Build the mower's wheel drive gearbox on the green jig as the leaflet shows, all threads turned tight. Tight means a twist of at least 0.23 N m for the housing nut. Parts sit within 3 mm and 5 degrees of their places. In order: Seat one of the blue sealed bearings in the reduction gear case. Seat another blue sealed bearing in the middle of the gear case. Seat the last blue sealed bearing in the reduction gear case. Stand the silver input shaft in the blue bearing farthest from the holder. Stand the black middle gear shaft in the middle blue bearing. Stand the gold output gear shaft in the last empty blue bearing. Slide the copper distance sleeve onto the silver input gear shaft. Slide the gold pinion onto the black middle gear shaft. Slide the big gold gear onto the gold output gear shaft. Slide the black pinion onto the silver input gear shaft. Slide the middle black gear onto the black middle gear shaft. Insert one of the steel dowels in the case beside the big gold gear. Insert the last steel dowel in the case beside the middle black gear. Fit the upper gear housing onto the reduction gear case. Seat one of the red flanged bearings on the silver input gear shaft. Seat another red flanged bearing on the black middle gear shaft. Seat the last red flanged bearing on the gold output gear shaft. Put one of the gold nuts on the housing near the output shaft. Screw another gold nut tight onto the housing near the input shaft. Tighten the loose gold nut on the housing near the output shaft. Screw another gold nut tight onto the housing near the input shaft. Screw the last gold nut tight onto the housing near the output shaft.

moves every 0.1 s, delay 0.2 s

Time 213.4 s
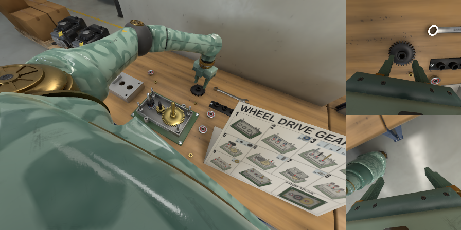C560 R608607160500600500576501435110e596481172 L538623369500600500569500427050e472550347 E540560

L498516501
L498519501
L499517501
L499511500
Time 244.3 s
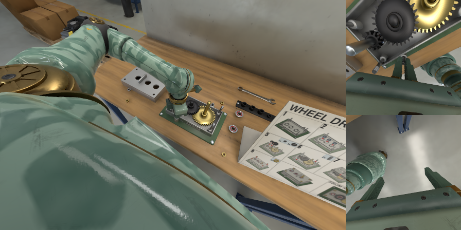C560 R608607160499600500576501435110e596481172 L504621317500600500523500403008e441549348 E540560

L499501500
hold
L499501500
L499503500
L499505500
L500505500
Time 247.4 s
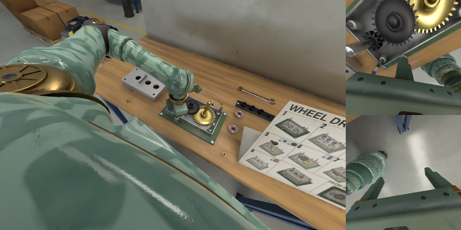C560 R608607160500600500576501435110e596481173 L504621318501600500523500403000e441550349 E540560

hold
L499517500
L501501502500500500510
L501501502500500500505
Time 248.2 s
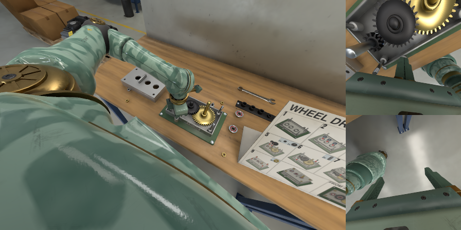C560 R608607160500600500576501435110e596481172 L504621318501600501523501403000e441549348 E540560

L499495500
L498487500
L497474504500498500500
L492466509500496500500
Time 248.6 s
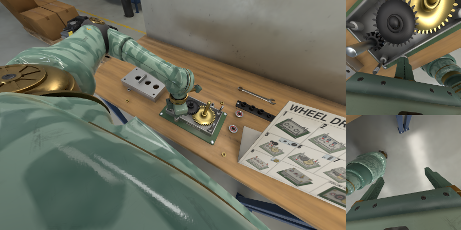C560 R608607160499600500576501435110e596481172 L504620318501600501523501403000e441549348 E540560

L481470524500492500500
L469480539500488500534
L462491549499484501500
L460498551499482501500
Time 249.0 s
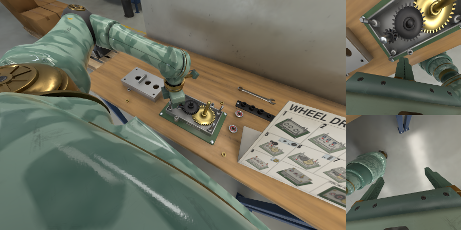C560 R608607160499600500576501435110e596481173 L499608325501600501531500405000e434542348 E540560

L459502552500481501500
L459504552500480501500
L459505552500480501500
L460505552500480500500
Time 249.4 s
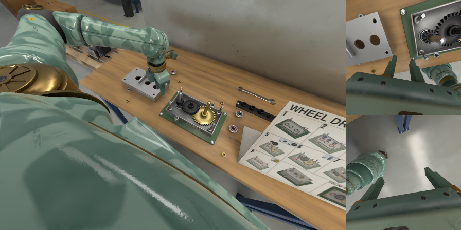C560 R608607160499600500576501435110e596481172 L482607346501600500554500416034e414539340 E540560

L460505553501481500500
L460505551501483501500
L465505545500486501500
L472506537500490500500
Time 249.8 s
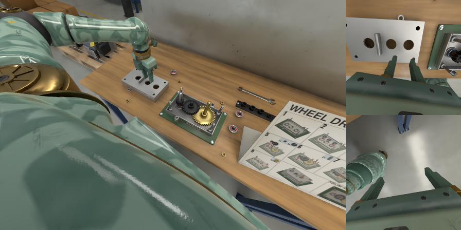C560 R608607160500600500576501435110e596481172 L466609368501600500575499434034e405539334 E540560

L482509524501494500500
L490510513501496501500
L497507505
hold
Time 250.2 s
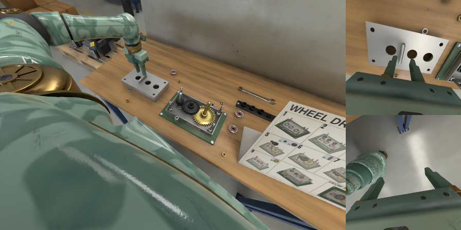C560 R608607160500600500576501435110e596481172 L455612381501600499583499445034e404539333 E540560

hold
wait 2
L500505499
L500512498500499499500
L499520498
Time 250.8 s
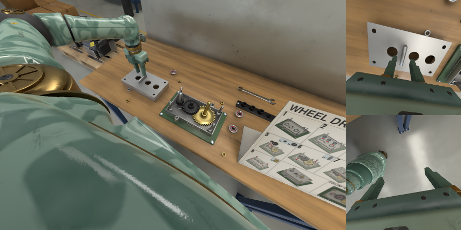C560 R608607160500600500576501435110e596481172 L455613382500600500584500445034e405539334 E540560

L499523499
L500520500
L501514500501500500500
L500506500
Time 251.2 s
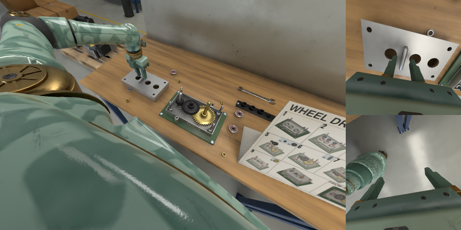C560 R608607160500600500576501435110e596481172 L454620381500600500584500446034e406541334 E540560

hold
hold
L500500500500500500466
hold
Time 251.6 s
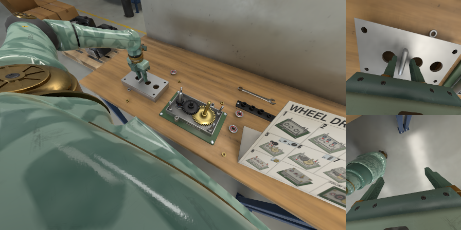C560 R608607160500600500576501435110e596481172 L454624381500600501584500446034e406542335 E540560

hold
hold
hold
hold
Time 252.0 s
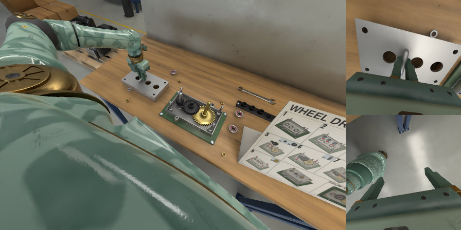C560 R608607160500600500576501435110e596481172 L454624381500600501584500446012e406542335 E540560

L500494499
L500489499500502500500
L501482500500512499500
L502478499500522499500
L503474499500528499500
L503476499501529500500
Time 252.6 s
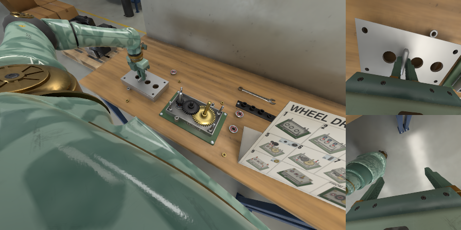C560 R608606160500600500576500435110e596481172 L454621381500600500580500440012e406541334 E540560

L505479498501530500500
L505483497500530500500
L506484496500529500500
L507486496500529500500e501495502
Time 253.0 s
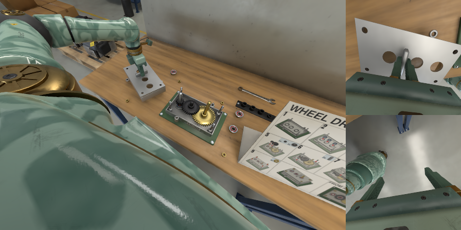C560 R608606160500600500576501435110e596481172 L456613381500600501547501412012e404540333 E540560

L508487495500530500500
L509488496500530500500
L509490495500530500500
L510490495500529500500
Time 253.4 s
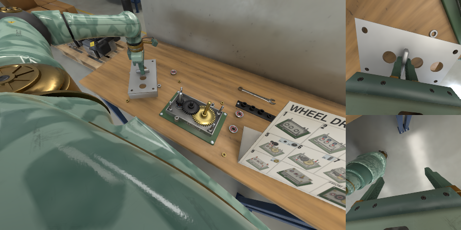C560 R608607160500600500576501435110e596481172 L459609379501600501505500400012e405538334 E540560

L510491494499529500500
L511492494499529500500
L511494494500529500500
L510494494500529500500
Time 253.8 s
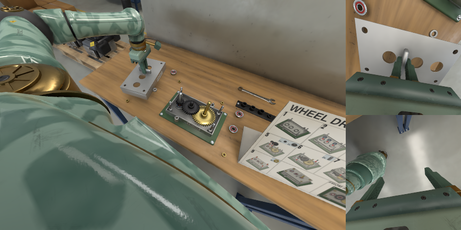C560 R608607160500600500576501435110e596481172 L463606377501600500461500408012e406539335 E540560

L511494493500529500500
L511494494500529500500
L512494494500530500500
L512494493500530501500
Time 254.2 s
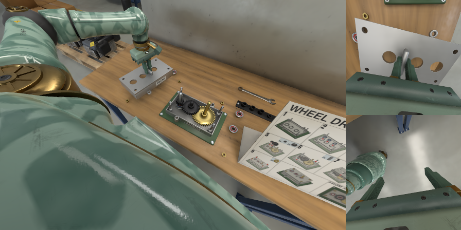C560 R608607160500600500576501435110e596481172 L467606375501600500425500434012e408539336 E540560

L512494493500529501500e507498505
L513494493500529500500e508499505
L514495493500529500500e508499505
L514497492500527501500e508500505
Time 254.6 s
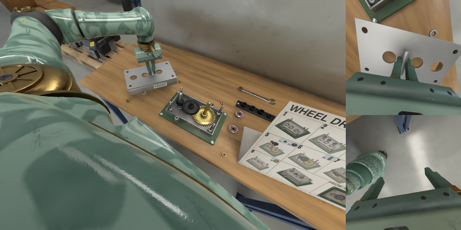C560 R608607160500600500576501435110e596481172 L472605373500600500404500473012e411539338 E540560

L510499494500520501500e506500504
L506501496500513500500
L502499498500506500500
hold
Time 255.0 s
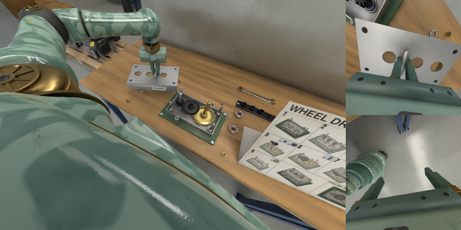C560 R608607160500600500576501435110e596481172 L478605370500600499401500511012e414540340 E540560

hold
L500496499501500500500
hold
L500496500500501501500
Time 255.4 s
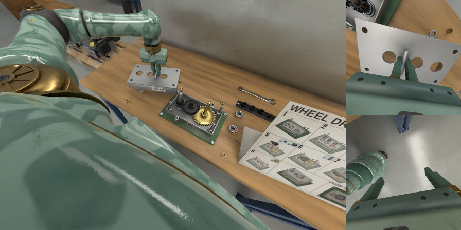C560 R608606160500600500576501435110e596481172 L478606370500600499401500516012e414540340 E540560

hold
L500496499
hold
B504502500
